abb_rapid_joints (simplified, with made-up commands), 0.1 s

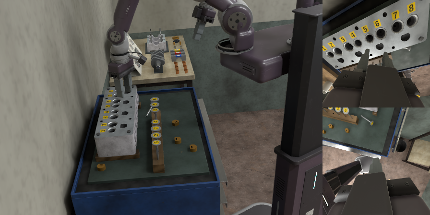R joints -43 22 16 104 39 26 -79, 343 158 273, 2 40 -92, 100 -4 0, 0. L joints 59 45 1 108 -1 26 -27, 266 540 165, 0 2 -100, 51 -86 -2, 40. Torso joints 955. Base. Camera -854 950 736, 78 -39 -48, -48 -87 -8
T_ROB_R: MoveAbsJ [-42.7,22.0,15.9,103.9,39.2,26.3,-78.5], v10, fine, tool0;
T_ROB_R: g_MoveTo 0.0;
T_ROB_L: MoveAbsJ [59.2,45.2,0.7,107.6,-1.5,25.6,-27.4], v10, fine, tool0;
T_ROB_L: g_MoveTo 39.9;
Set_torso [955.3];
Set_base [0.0,0.0,0.0];

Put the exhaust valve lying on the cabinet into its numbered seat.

T_ROB_R: MoveAbsJ [-42.9,22.3,15.8,103.7,39.1,26.2,-78.3], v20, fine, tool0;
T_ROB_L: MoveAbsJ [51.8,41.7,3.0,113.0,-0.7,21.8,-41.7], v400, fine, tool0;
T_ROB_L: g_MoveTo 41.6;
